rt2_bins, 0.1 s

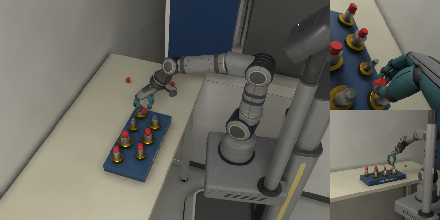R 435 -27 114, 0 -1 -100, 96 29 0, 11, tips 14 28 104, 20 51 105, 5 51 105. Base. Camera 254 1010 1118, 7 -72 -69, -99 -12 2

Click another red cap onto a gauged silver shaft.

0 135 135 129 128 128 128 255 128 128 128 128 128 128 128 128 128 128 128 128
